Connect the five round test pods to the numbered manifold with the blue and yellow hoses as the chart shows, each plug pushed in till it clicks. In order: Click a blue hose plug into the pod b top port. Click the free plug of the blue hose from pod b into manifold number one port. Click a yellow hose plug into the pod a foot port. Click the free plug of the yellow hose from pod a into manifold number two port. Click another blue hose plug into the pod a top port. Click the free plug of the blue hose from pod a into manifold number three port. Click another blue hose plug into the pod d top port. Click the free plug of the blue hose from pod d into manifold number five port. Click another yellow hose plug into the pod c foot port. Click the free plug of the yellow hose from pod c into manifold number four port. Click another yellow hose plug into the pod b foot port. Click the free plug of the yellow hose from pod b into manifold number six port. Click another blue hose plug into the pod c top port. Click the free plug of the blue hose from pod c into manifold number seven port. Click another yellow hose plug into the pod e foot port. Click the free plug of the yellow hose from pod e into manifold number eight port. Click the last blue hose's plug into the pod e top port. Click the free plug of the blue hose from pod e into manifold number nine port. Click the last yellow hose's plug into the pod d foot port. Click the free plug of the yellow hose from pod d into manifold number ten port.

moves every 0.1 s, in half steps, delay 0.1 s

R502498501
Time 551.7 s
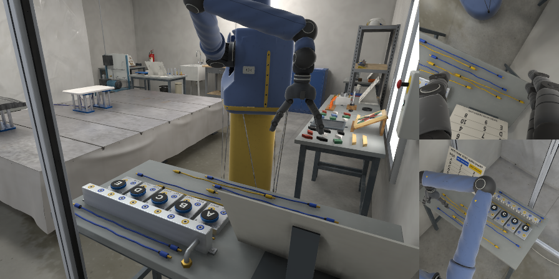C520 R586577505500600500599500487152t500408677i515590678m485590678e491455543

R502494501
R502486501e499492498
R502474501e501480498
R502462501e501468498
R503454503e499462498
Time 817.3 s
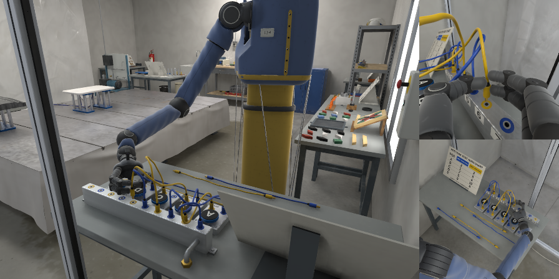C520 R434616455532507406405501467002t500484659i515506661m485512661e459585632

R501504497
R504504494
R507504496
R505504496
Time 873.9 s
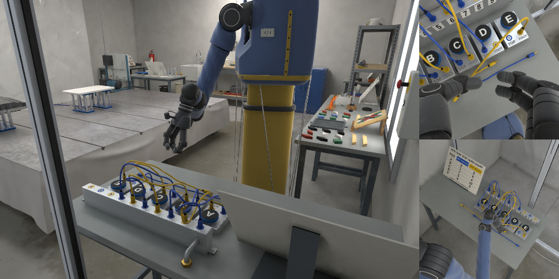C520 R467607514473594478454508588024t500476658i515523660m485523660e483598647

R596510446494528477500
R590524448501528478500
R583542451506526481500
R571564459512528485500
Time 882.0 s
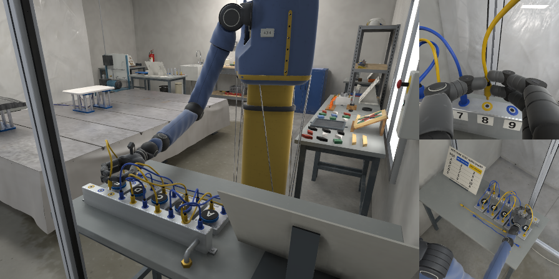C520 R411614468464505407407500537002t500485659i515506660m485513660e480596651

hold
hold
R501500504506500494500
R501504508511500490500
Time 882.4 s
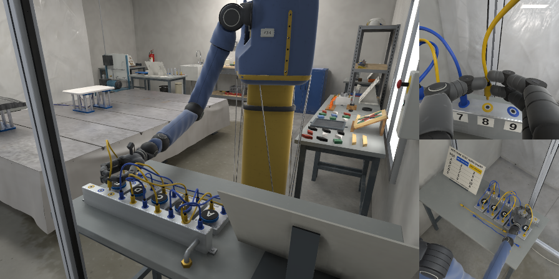C520 R411614467464507407407502537002t500485659i515506660m485513660e479596651

R501506510514500487500
R503508509513500487500
R503506503508500493500
R501504497
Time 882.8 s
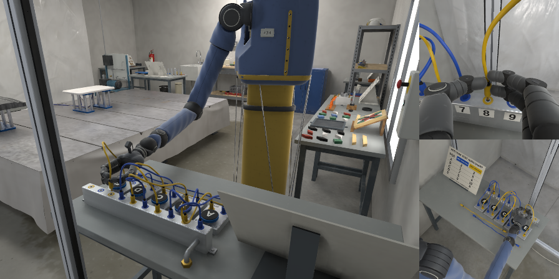C520 R411617469464517408407506537002t500485659i515506660m485513660e478595652

R500504494502500499500
R501504496
R501504497
R502506499
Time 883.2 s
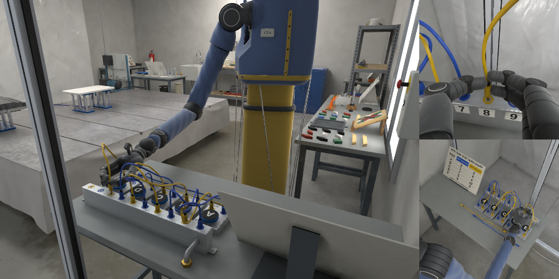C520 R410618468464518408407506537002t500485659i515506660m485513660e478596651

R500506500
R501506502
hold
hold
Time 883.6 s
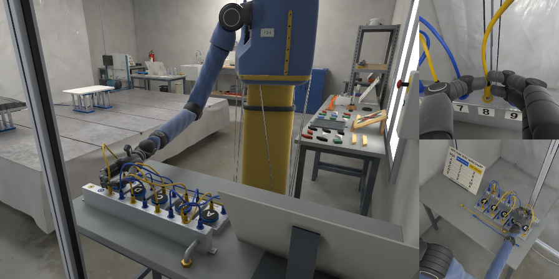C520 R410619467464518408407506537002t500485659i515506660m485513660e478596650

hold
R506504504
R506510506
R505514503
R502514499
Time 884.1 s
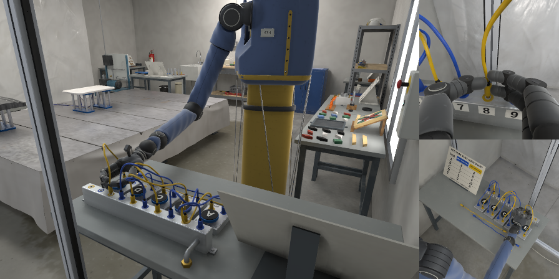C520 R410621468464518408407506537002t500485659i515505660m485513661e479596650

R503514501
R504518507e496498501
R504520505
R503524503
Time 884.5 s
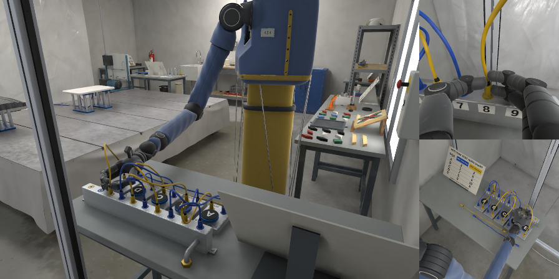C520 R410621468464518408407506537002t500485659i515505660m485513661e478595650

R503524501
hold
R503506503
R503496503
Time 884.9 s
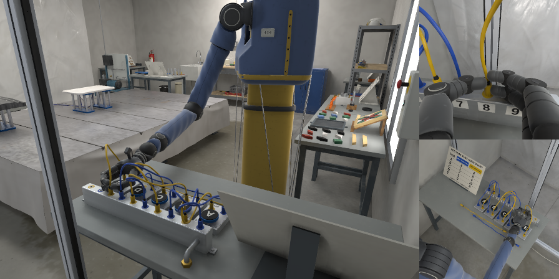C520 R410622468464518408407506537002t500485659i515505660m485513661e478596650

R503494503
R503494503
R505496503
R505500503i500494497m500493496
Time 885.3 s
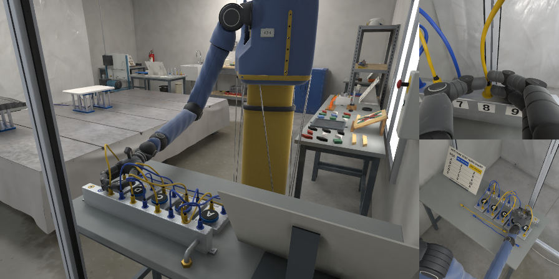C520 R410622468464519408407506537002t500485659i515505660m485513661e478596650

hold
Ri500493497
Ri500493496m500492496
Rt500509495
R503500503
Rt500505496i500499498m500496497
Rt500497499i500509500m500503499
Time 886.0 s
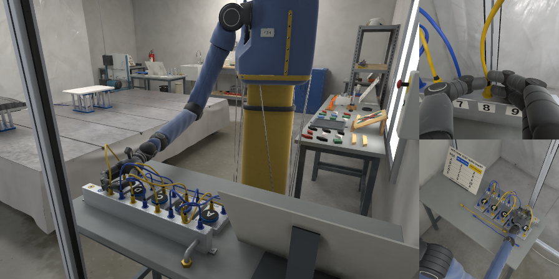C520 R410622468464518408407506537002t500485659i515506660m485513661e479596650

R503498503t500492500i500516500m500509499
Rt500491501i500516501m500509500
Rt500493500i500511500
Rt500497500i500504500
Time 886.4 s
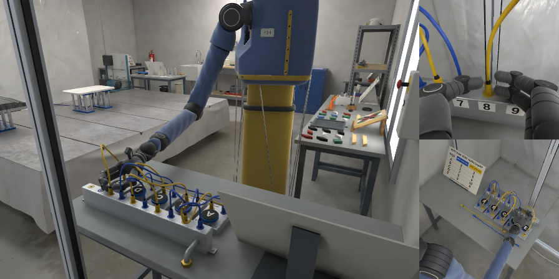C520 R410623468464518408407506537023t500476659i515522660m485522660e479596650

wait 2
R503496503
hold
R504498505
R505496509
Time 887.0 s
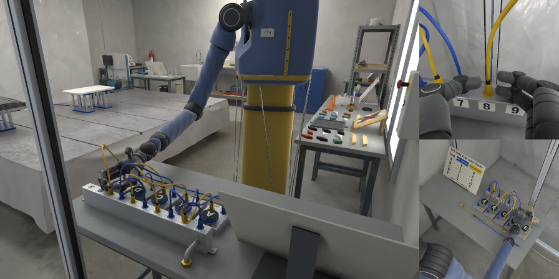C520 R411622468464518408407506537025t500475659i515523660m485523660e479596651

R509492520
R513484532
R519478542501500508500e498496543
R520474546503500516500
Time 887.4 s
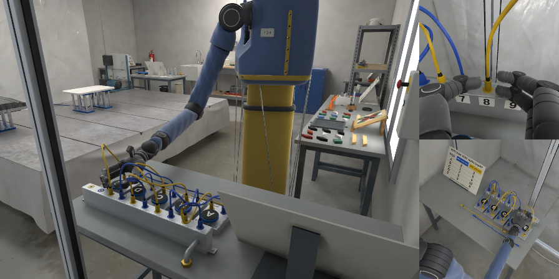C520 R412621473464518408407505537025t500475659i515523660m485523660e480596657

R516478535508502525500
R511484520511502532500
R510488509512502536500
R508490510513504538500
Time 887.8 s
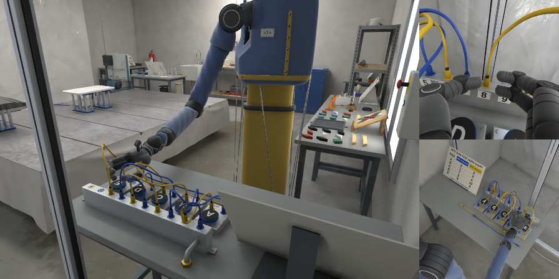C520 R415617479460517410409485538025t500476659i515523660m485523660e479595663

R508488512513504538500
R506486513512504536500e491494505
R508484510512504536500e490494501
R508486510514506535500e493496498
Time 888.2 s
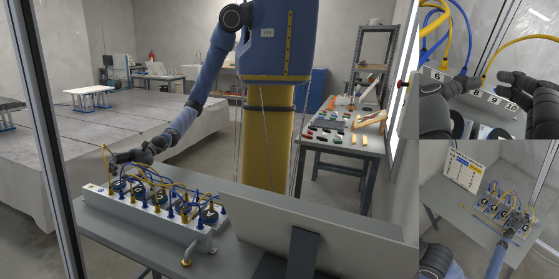C520 R416616481454514412417458537025t500476659i515522660m485523660e477594664

R508486510515506537500
R508484510515506537500
R508482510514508535500
R508482510514508535500
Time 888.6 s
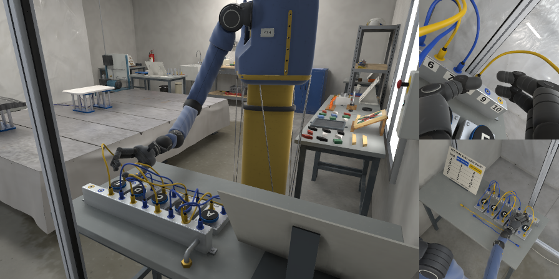C520 R416613483447510415433434534025t500476659i515522660m485523660e477593664

R508480510516508535500
R507480508516508535500
R507480508515508533500
R508480510515510533500e496500489
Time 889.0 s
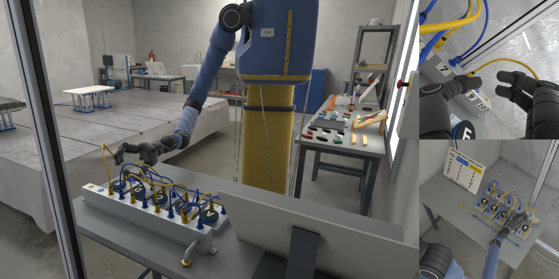C520 R417610485441505419453416529025t500476659i515522660m485523660e477594663

R508478512518510534500
R508478512518510534500
R510478516519510532500
R512478517519512532500
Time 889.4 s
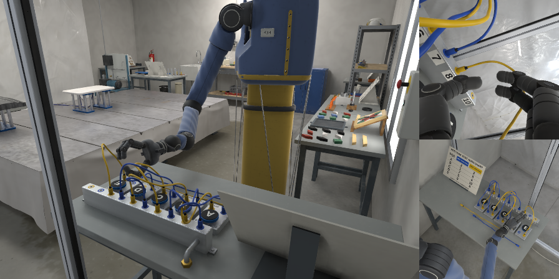C520 R418606487435500424476405520025t500476659i515522660m485523660e477594662

R513478521521512531500
R516480522523512530500
R518482528524512528500
R519486532525512525500
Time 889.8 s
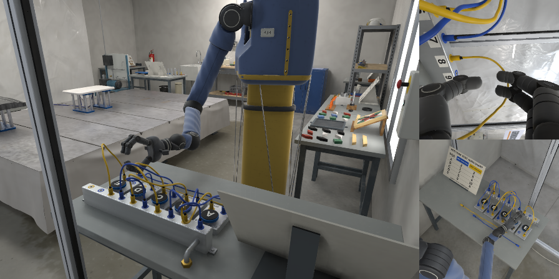C520 R421602492430497429499400505025t500476659i515522660m485523660e478594662

R523490537529512522500
R526492540532510519500
R526496544534510512500e502498518
R526498544535508505500
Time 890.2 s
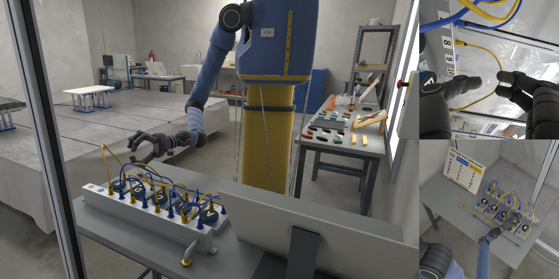C520 R425601499425502434514403482025t500476659i515522660m485523660e479594665

R524502545537506498500
R521502548537504492500
R514502548535502486500
R510502547533500480500
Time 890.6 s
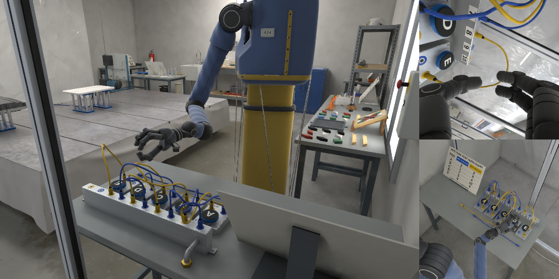C520 R429602509424520439511410457025t500476659i515522660m485523660e480594671

R505504545530500477500
R500502542529500473500
R496504539528500471500e474488505
R495504540528500471500e468486505
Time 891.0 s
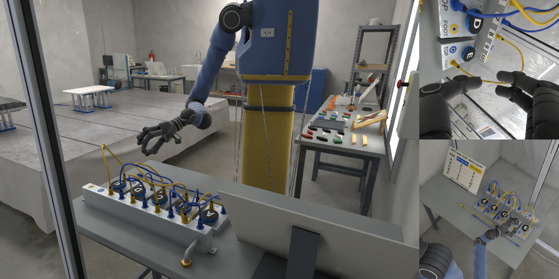C520 R429604518430545445497421438025t500476659i515522660m485523660e478592674

R492504539526500470500
R491504537523500469500
R492506532522500471500
R493508528519500475500
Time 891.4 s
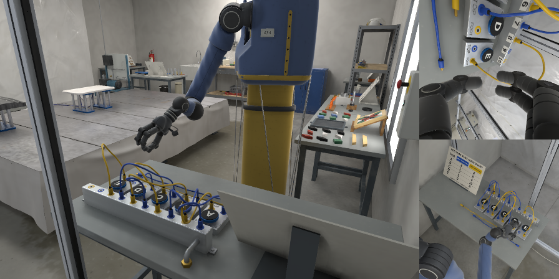C520 R428607526442568455482436425025t500476659i515522660m485523660e477591676

R496510525517500475500
R498518524519502475500
R496524525520502472500
R493530523521504470500e584532400
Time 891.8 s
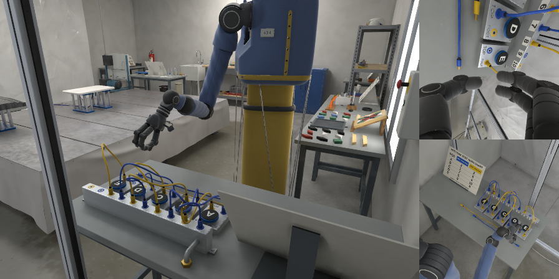C520 R426611532455583466472451417025t500476659i515522660m485523660e502602663

R496536518521504468500e548520405
R493538515523504469500e503506421
R494542513523506467500e486502427
R495544510523508469500
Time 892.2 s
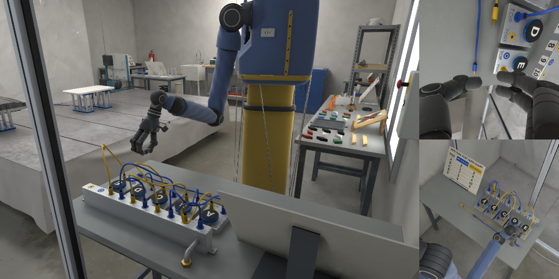C520 R425619536475595480461472412025t500476659i515522660m485523660e509605646

R496546508523508469500
R497550503522506471500
R499550503519506475500
R499540503511504483500
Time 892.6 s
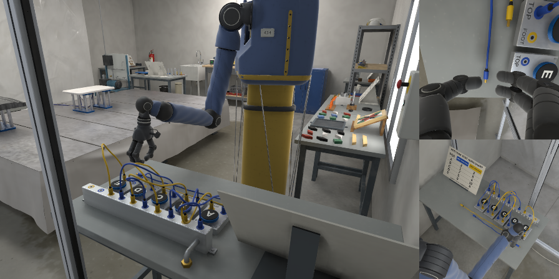C520 R424631537495600497453495412025t500476659i515522660m485523660e504604635

R501526502
R503512503
hold
hold
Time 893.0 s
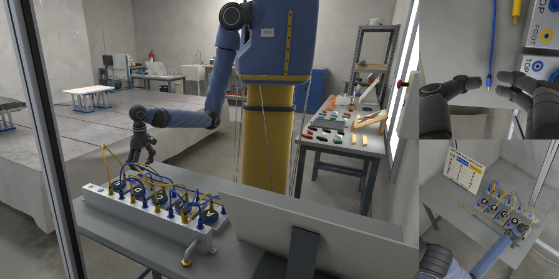C520 R424636538500600500452500412025t500476659i515522660m485523660e504604634

hold
R501520502500502500500
R499540503
R501548502
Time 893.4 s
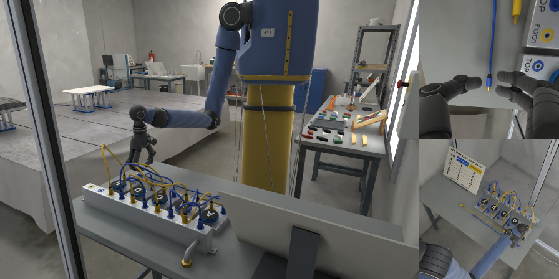C520 R424639538501600500451500413025t500476659i515522660m485523660e506604633

R503540501
R503528501
R503516501
R503506501
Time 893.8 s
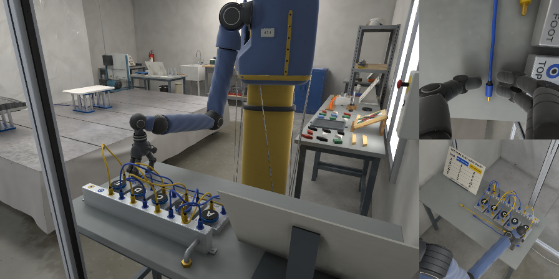C520 R424647538501600500451501413025t500476659i515522660m485523660e509605633

hold
hold
hold
Rt500507500i500495500m500495500
hold
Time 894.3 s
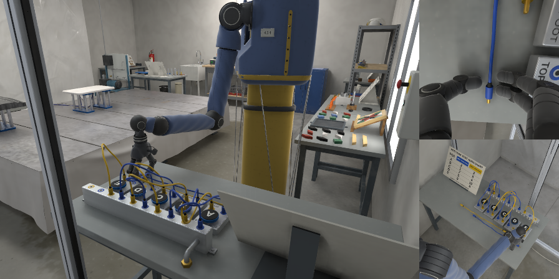C520 R424648538500600500451500413024t500476659i515522660m485523660e509605633

Ri500495500m500495500
Rt500503500i500495500m500495500
Rt500502500i500495500m500495500
Rt500503500i500495500m500495500
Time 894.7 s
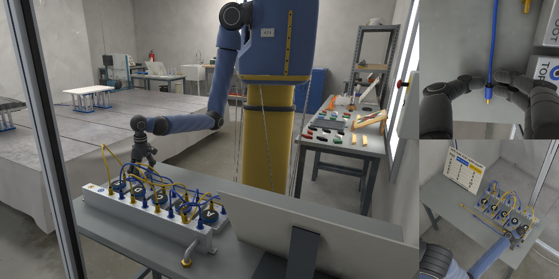C520 R424648538500600500451500413011t500483659i515516660m485517660e509605633

Rt500503500i500495500m500495500
Rt500499500i500495500m500501500
Ri500495500m500501500
Ri500495500
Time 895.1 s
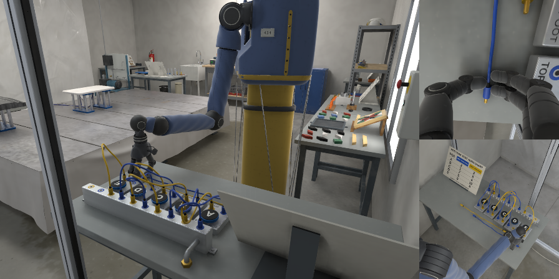C520 R424648538500600500451500413007t500483659i515511660m485514660e509605633

Ri500495500
Ri500495500
Rt500503499i500499499m500499499
Rt500506497i500497497m500496498
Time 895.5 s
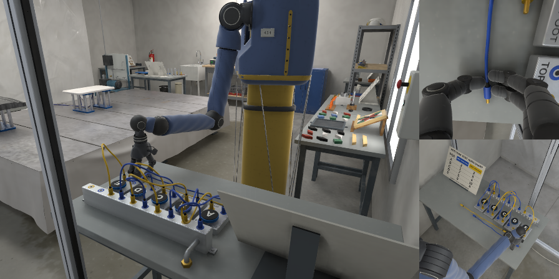C520 R424648538500600500451500413006t500482659i515506661m485515660e509605633

Rt500509495i500495496m500493497
Rt500509495i500493496m500492497
R501490502t500507496i500495497m500494497
R501480502t500505498i500497499m500497499
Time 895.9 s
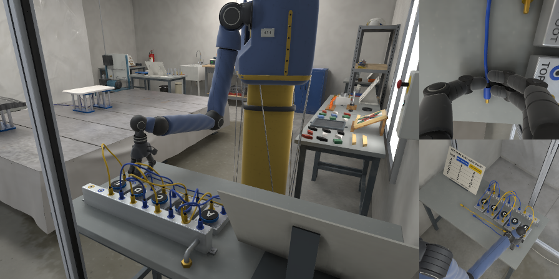C520 R424648538500600500451500413003t500484658i515506659m485513659e509605633

R503466501499506503500t500504498
R504454501494518508500
R506448500490528514500
R509450501488530515500t500505498i500496498
